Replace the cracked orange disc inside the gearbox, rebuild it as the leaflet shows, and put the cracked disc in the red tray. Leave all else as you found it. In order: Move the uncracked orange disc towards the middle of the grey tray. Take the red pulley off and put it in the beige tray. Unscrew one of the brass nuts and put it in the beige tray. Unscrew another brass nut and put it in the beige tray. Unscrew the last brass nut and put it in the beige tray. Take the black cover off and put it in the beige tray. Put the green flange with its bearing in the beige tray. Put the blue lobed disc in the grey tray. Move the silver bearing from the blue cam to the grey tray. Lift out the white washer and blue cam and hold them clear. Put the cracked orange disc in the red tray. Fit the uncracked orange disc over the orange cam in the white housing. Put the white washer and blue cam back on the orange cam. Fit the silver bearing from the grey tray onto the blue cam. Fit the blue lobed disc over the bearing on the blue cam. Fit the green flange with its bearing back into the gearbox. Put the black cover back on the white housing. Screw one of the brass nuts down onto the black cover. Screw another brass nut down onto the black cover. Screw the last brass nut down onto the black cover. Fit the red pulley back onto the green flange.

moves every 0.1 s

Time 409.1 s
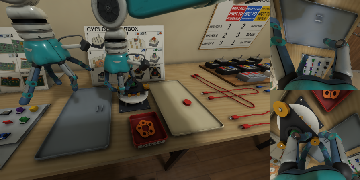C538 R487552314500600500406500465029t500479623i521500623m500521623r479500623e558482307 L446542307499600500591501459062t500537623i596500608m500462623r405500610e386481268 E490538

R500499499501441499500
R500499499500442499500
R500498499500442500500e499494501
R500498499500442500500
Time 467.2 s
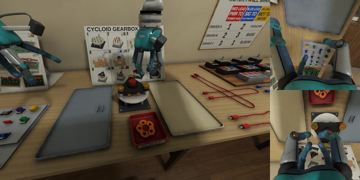C538 R511539323500600500419500559038t500474623i525500623m500525623r475500623e583476308 L425532302500600500591500459062t500537623i596500608m500462623r405500610e371473254 E490538

R546488499t500494500
R546488499e544488487
R546488499e541485485
R546488499m500500501r501500500
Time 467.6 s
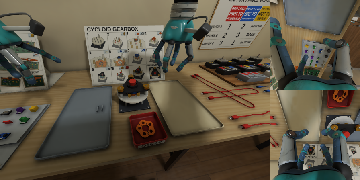C538 R532534323500600500419500559051t500468623i532500623m500532623r468500624e602471302 L425532302500600500591500459062t500537623i596500608m500462623r405500610e371473254 E490538

R543488499t500501500m500499500r501500500
R538490499m500499500
R531492500
R524493500
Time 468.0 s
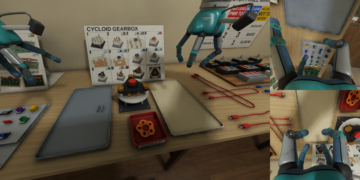C538 R547530323500600500419500559050t500468623i532500623m500532623r468500623e615467295 L425531302500600500591500459062t500537623i596500608m500462623r405500610e371473254 E490538

R513495499
Ri499500500
hold
R500499500
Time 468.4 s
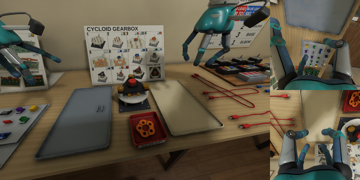C538 R552529323500600500419500559050t500469623i532500623m500532623r468500623e618466293 L425532302500600500591501459062t500537623i596500608m500462623r405500610e371473254 E490538

hold
hold
hold
hold
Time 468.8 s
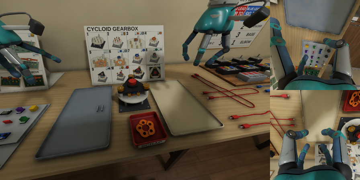C538 R552529324500600500419500559050t500469623i531500623m500532623r468500623e618466293 L425532302500600500591501459062t500537623i596500608m500462623r405500610e371473254 E490538

hold
hold
hold
hold
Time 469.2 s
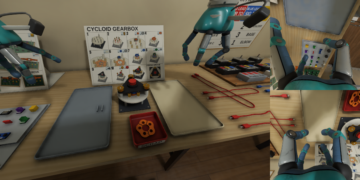C538 R552529324500600500419500559050t500469623i531500623m500532623r468500623e618466293 L425532302500600500591501459062t500537623i596500608m500462623r405500610e371473254 E490538

done
